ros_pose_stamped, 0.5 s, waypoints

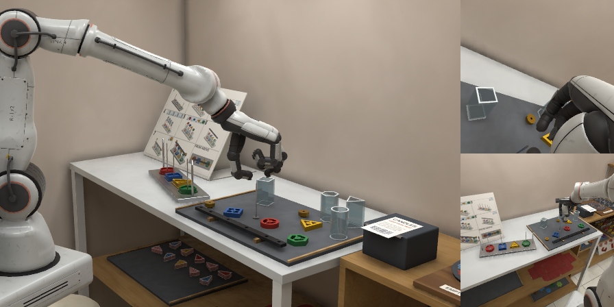R 462 -415 914, 6 -6 -100, 70 -71 9, 15, tips 24 41 155, 25 92 157, 9 62 106, -14 57 94, -31 56 85. Base. Camera -880 -1125 1350, 84 49 -24, 51 -86 0
pose: {position: {x: 0.4619, y: -0.4152, z: 0.9140}, orientation: {x: 0.924, y: 0.381, z: 0.017, w: 0.042}}
gripper: {position: 0.0147}
thumb: {thumb_x: 0.0244, thumb_y: 0.0409, thumb_z: 0.1549}
index: {index_x: 0.0247, index_y: 0.0922, index_z: 0.1571}
middle: {middle_x: 0.0089, middle_y: 0.0617, middle_z: 0.1055}
ring: {ring_x: -0.0137, ring_y: 0.0575, ring_z: 0.0938}
little: {little_x: -0.0305, little_y: 0.0555, little_z: 0.0845}
base: {forward: 0.0000, left: 0.0000, turn_left: 0.000}

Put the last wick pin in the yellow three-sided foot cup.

pose: {position: {x: 0.4609, y: -0.4108, z: 0.8828}, orientation: {x: 0.923, y: 0.381, z: 0.017, w: 0.042}}
gripper: {position: 0.0025}
thumb: {thumb_x: 0.0244, thumb_y: 0.0479, thumb_z: 0.1549}
index: {index_x: 0.0260, index_y: 0.0809, index_z: 0.1573}
middle: {middle_x: 0.0087, middle_y: 0.0622, middle_z: 0.1051}
ring: {ring_x: -0.0137, ring_y: 0.0573, ring_z: 0.0935}
little: {little_x: -0.0303, little_y: 0.0554, little_z: 0.0837}
base: {forward: 0.0000, left: -0.0001, turn_left: 0.000}
